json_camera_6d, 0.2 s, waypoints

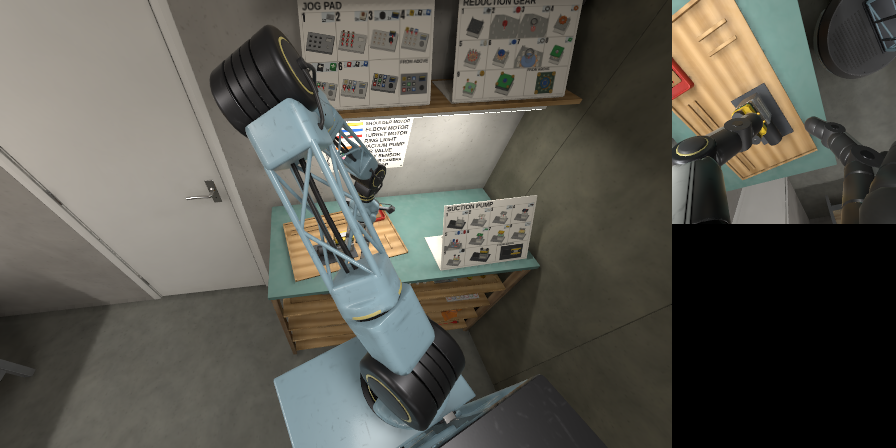R 96 28 1004, 0 66 75, -26 72 -64, 49, tips 0 -37 175, 30 124 157, 0 35 178, -30 124 157. Camera 1916, 0 -66 -75
{"arm": {"position": [0.096, 0.028, 1.004], "rotation": [0.966, 0.194, -0.172, -0.260, 0.723, -0.640], "gripper": 0.049, "thumb": [0.000, -0.037, 0.175], "index": [0.030, 0.124, 0.157], "middle": [0.000, 0.035, 0.178], "ring": [-0.030, 0.124, 0.157]}}

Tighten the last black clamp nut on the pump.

{"done": true}
